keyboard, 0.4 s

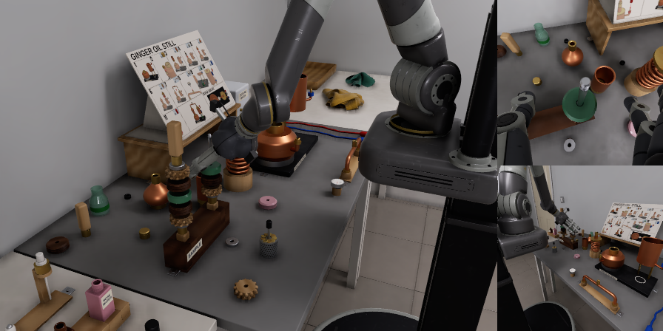R -93 503 1020, -49 74 46, 67 -2 74, 142, tips 0 -84 179, 30 116 164, 0 82 181, -30 119 161. Base. Camera 1477, 0 44 90, 100 0 0

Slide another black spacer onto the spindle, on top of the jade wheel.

> r1 w1 z10 thumb 0 -1 0 index 0 2 -1 middle 0 4 -1 ring 0 0 1
